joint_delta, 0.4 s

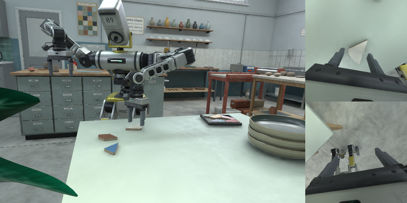R joints -16 131 32 125 -52 76 -132, 325 -240 240, 0 0 -100, 0 -100 0, 110. L joints 101 47 -118 104 -87 70 26, 436 216 41, 0 0 -100, -49 -87 0, 69. Torso joints 311. Base. Camera 1323 450 341, -96 -17 -21, -18 98 3

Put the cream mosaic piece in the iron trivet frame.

L485498496495488487502500 B500500500
